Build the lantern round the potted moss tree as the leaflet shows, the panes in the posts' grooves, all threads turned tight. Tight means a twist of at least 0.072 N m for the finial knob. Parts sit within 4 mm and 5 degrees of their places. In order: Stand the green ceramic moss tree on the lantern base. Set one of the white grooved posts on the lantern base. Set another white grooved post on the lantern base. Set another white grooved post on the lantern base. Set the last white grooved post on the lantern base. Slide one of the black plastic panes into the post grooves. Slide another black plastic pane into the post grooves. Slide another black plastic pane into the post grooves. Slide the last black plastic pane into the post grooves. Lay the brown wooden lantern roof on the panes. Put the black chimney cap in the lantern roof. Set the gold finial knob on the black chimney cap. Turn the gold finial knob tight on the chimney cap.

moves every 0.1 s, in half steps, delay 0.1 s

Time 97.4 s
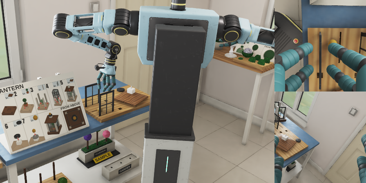C524 R627607706407512534526457587112t519434631i519566631m481566631r481434631e670587612 L465673654484598486434500575020t519518631i519482631m481482631r481518631e419585621

hold
hold
L499520497
L499540497
L499554497
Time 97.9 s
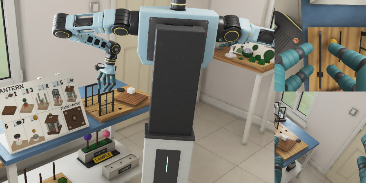C524 R627607706407512534526457587112t519434631i519566631m481566631r481434631e670587612 L465675654485598486434500575020t519518631i519482631m481482631r481518631e419586621

L498552499
L498536499
hold
hold
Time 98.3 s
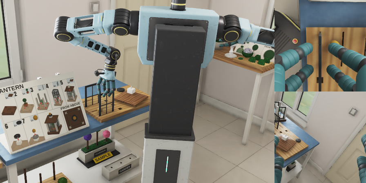C524 R627607706407512534526457587112t519434631i519566631m481566631r481434631e670587612 L465682654484598486434500575020t519518631i519482631m481482631r481518631e420589623

Lt500495500i500505500m500505500r500495500
hold
L501500498t500495500i500505500m500505500r500495500
Lt500495500i500505500m500505500r500495500
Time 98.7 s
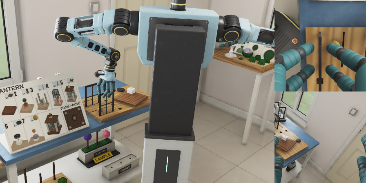C524 R627607706407512534526457587112t519434631i519566631m481566631r481434631e670587612 L465683654484598486434500575012t519514631i519486631m481486631r481514631e420589623

Lt500495500i500505500m500505500r500495500
L499500497t500495500i500505500m500505500r500495500
Lt500495500i500505500m500505500r500495500
Lt500495500i500506500m500505500r500495500
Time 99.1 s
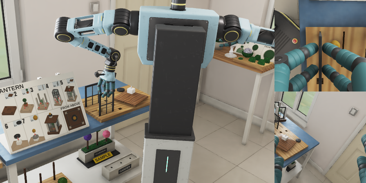C524 R627607706407512534526457587112t519434631i519566631m481566631r481434631e670587612 L465683654484598486434500575002t519509631i519490631m481491631r481509631e421589623

Lt500497499i500505498m500505498r500495498
Lt500492495i500514492m500514493r500486493
Lt500486491i500523486m500522487r500478487
Lt500485491i500524486m500523486r500477486
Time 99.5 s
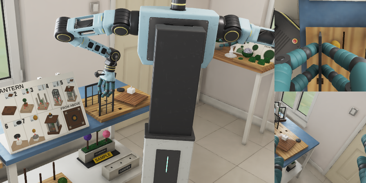C524 R627607706407512534526457587112t519434631i519566631m481566631r481434631e670587612 L465683654484598486434500575000t519507630i519492631m481493631r481507631e420589623

L499496497i500522487m500522487
L499478497t500486493
L501454498
L501422498500498500500
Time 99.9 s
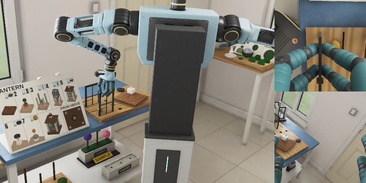C524 R627607706407512534526457587112t519434631i519566631m481566631r481434631e670587612 L465680654485598486434500575000t519507630i519493631m481493631r481507631e420588622

L498398499
L490382505
L479376511
L453384530
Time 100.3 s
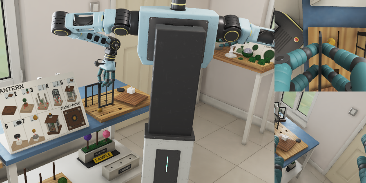C524 R627607706407512534526457587112t519434631i519566631m481566631r481434631e670587612 L464663655485598487433500574000t519507630i519493631m481493631r481507631e418579617

L430398545
L408414558
L397426567
L389436570
